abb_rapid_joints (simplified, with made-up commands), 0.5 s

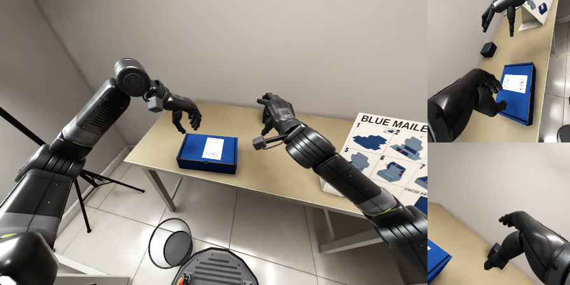R joints 53 39 -46 127 6 -67 54, 551 -114 1028, 68 15 -72, 70 15 70, 96, tips 15 -12 123, 21 106 124, 4 106 126, -12 107 122, -28 103 103. L joints 72 42 -43 107 80 -86 1, 487 141 1007, 1 -1 -100, -60 80 -2, 26, tips 15 -27 124, 21 -68 125, 4 -67 125, -12 -68 122, -28 -70 110. Torso joints 245. Base. Head 6 41. Camera 119 10 1334, 69 8 -72, 11 -99 -1
T_ROB_R: MoveAbsJ [52.9,39.3,-45.8,127.1,6.0,-67.4,53.5], v10, fine, tool0;
T_ROB_R: g_MoveTo 96.0;
T_ROB_R: Set_thumb [14.8,-12.4,122.9];
T_ROB_R: Set_index [21.2,105.7,124.2];
T_ROB_R: Set_middle [3.8,106.1,125.5];
T_ROB_R: Set_ring [-12.2,107.1,121.6];
T_ROB_R: Set_little [-27.9,103.3,102.8];
T_ROB_L: MoveAbsJ [71.5,42.2,-42.9,107.3,79.6,-85.7,1.3], v10, fine, tool0;
T_ROB_L: g_MoveTo 26.1;
T_ROB_L: Set_thumb [15.2,-26.6,123.8];
T_ROB_L: Set_index [21.0,-68.0,125.3];
T_ROB_L: Set_middle [3.7,-67.4,125.1];
T_ROB_L: Set_ring [-12.3,-68.4,121.7];
T_ROB_L: Set_little [-28.1,-70.3,109.5];
Set_torso [244.9];
Set_base [0.0,0.0,0.0];
Set_head [6.4,41.4];

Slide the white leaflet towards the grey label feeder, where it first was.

T_ROB_R: MoveAbsJ [45.6,33.9,-38.6,124.3,6.3,-66.2,45.4], v150, fine, tool0;
T_ROB_R: Set_thumb [15.1,-11.7,123.0];
T_ROB_R: Set_index [21.5,106.2,123.7];
T_ROB_R: Set_middle [4.0,106.8,125.5];
T_ROB_R: Set_ring [-12.1,106.9,121.3];
T_ROB_R: Set_little [-28.2,105.0,101.8];
T_ROB_L: MoveAbsJ [69.0,40.2,-42.2,103.9,78.6,-86.6,-0.8], v150, fine, tool0;
T_ROB_L: g_MoveTo 26.5;
T_ROB_L: Set_thumb [15.1,-26.6,123.7];
T_ROB_L: Set_index [20.9,-68.0,125.2];
T_ROB_L: Set_middle [3.7,-67.3,125.2];
T_ROB_L: Set_little [-28.0,-70.2,109.5];
Set_torso [295.2];
Set_base [-0.1,0.0,0.0];
